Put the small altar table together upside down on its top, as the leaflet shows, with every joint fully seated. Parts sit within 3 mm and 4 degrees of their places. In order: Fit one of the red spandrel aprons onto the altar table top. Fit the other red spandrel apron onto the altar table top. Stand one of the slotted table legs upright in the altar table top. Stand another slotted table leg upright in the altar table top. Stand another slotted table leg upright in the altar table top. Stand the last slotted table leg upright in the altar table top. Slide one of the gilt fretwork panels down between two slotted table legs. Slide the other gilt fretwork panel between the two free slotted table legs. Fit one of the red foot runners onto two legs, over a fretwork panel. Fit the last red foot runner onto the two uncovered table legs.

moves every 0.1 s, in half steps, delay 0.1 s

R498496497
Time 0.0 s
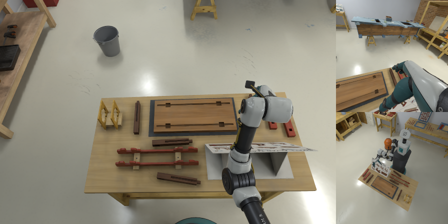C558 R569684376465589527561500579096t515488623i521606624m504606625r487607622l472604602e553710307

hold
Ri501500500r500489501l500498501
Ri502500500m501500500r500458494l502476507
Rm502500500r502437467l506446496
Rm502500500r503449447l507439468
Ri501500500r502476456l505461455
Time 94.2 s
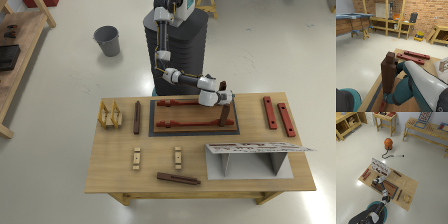C558 R559758436499585553600497506056t515511624i524582626m506583625r490540566l479539559e479729462

R501392502
R502390503502500499500
R502390503
R500382503
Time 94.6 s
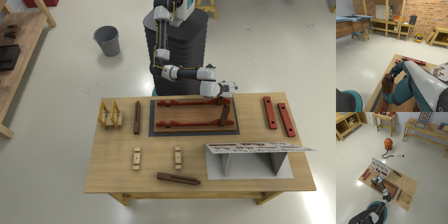C558 R559739435499585553600497506056t515511624i524582626m506583625r490540566l479539559e478721457

R500384503
R500392503
R500410503
R500426503
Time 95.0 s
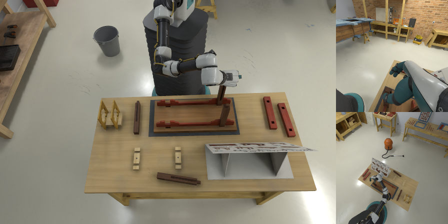C558 R560717435500585553600496506056t515511624i524582626m506583625r490540566l479539559e482714453

R500448503
hold
R500490503
R500496503498500501500
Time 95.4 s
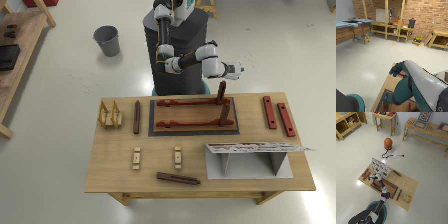C558 R560707435500584553600497506056t515511624i524582626m506583625r490540566l479539559e486710451

hold
hold
hold
B504500500
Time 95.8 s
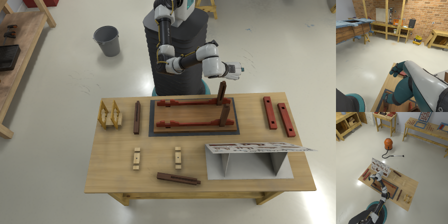C558 R560707435499585553600497506056t515511624i524582626m506583625r490540566l479539559e486710451

B511499500
B519499501
B526498501
B533498501
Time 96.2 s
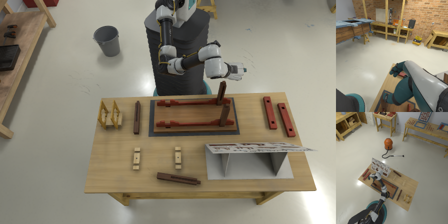C558 R565707432499585553600497506056t515511624i524582626m506583625r490540566l479539559e492710448

B540497501
B544497501
B548497502
B550497502
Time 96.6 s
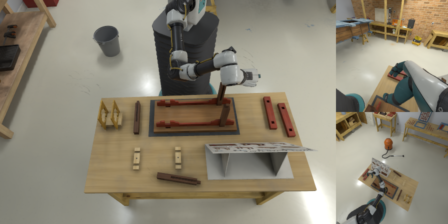C558 R578707423499585553600497507056t515511624i524582626m506583625r490540566l479539559e503710441

B550496502
B550496501
B548497501
B545497501
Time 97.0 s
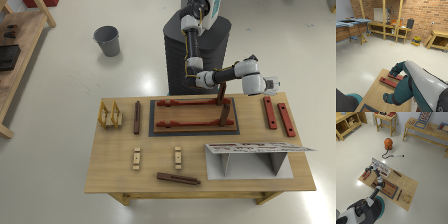C558 R597707412499585553600497507056t515511624i524582626m506583625r490540566l479539559e521710429

B541497502
B536498501
B528498501
B521498501
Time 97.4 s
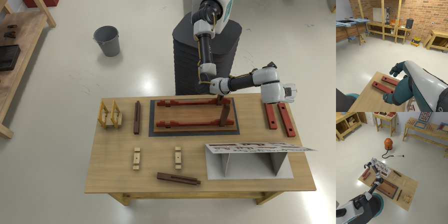C558 R611707403498585553600497508056t515511624i524582626m506583625r490540566l479539559e535710420

B513499501
hold
hold
hold
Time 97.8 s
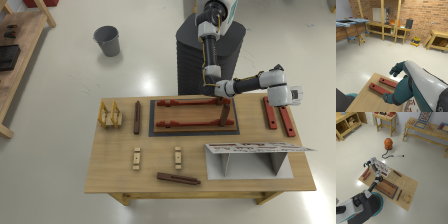C558 R615707401498585553600497508056t515511624i524582626m506583625r490540566l479539559e540710416

R500498503
hold
hold
hold
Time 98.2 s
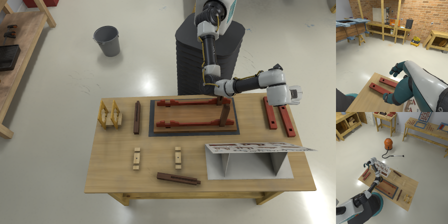C558 R614707401498585553600497508056t515511624i524582626m506583625r490540566l479539559e541710416

hold
hold
R504470499498500494500
R512442496497502487500
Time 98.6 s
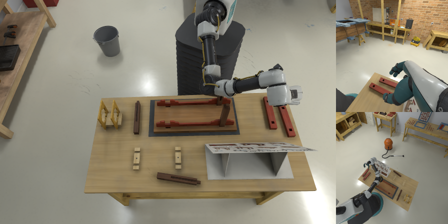C558 R614707401498585553600497508056t515511624i524582626m506583625r490540566l479539559e541710416

R517408492494502479500
R517392492493502475500
R513378494493500472500
R508376497493500472500
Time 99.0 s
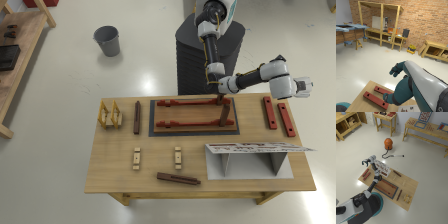C558 R619687398513586549598481507056t515511624i524582626m506583625r490540566l479539559e547703414

R503372500493500472500
R497370502493502472500
R491374502492502471500
R485376497492504471500
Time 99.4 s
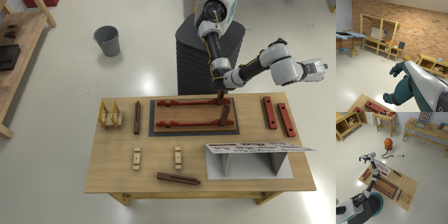C558 R619662398530584545593463508056t515511624i524582626m506583625r490540566l479539559e552692413

R479390476489514473500
R474406454486524476500
R471440431484532482500
R468470418484536487500
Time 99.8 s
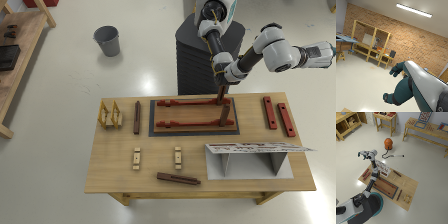C558 R616645391546582535587450502056t515511624i524582626m506583625r490540566l479539559e553685412

R465492410485540494500
R461502409485540497500
R457502409482540499500
R451504412481540502500
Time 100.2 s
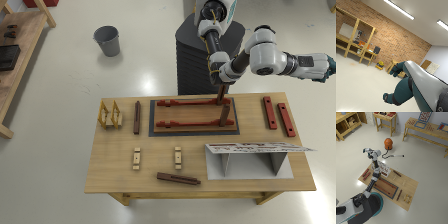C558 R609644372556582513583446485056t515511624i524582626m506583625r490540566l479539559e548682411

R442502413480540503500
R436502416480538503500
R430500418479538506500
R425500421479538509500
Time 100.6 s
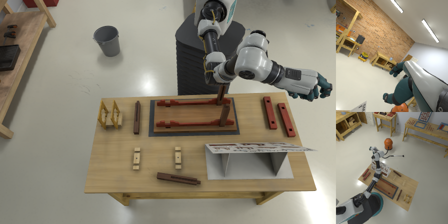C558 R598645353555583488578444471056t515511624i524582626m506583625r490540566l479539559e543682411

R420496428477538510500
R417496433477538510500
R411494435479538512500
R408494438480536513500
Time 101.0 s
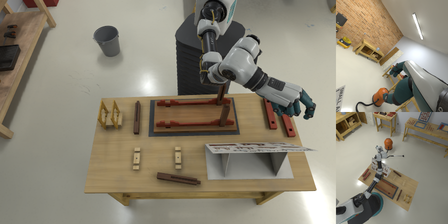C558 R582645337543583464573444460056t515511624i524582626m506583625r490540566l479539559e538682411

R407492446478534515500
R402490450478536517500
R400488457479536519500
R398484461479534519500
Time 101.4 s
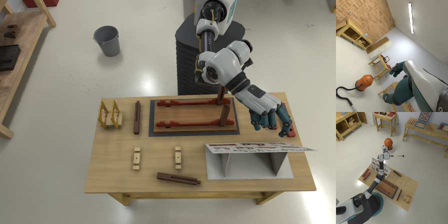C558 R562644325524580445568445451056t515511624i524582626m506583625r490540566l479539559e532681411

R396484468480534520500
R394482472482534522500
R394480479483532524500
R394478485483532524500
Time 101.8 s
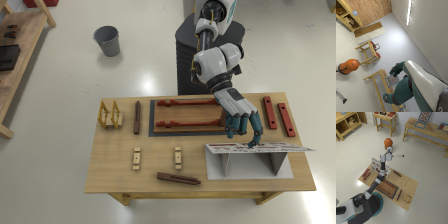C558 R538641317496573431563448442056t515511624i524582626m506583625r490540566l479539559e527680411

R394476492483532526500
R395474496484532525500
R396472501485532527500
R400470505487532528500
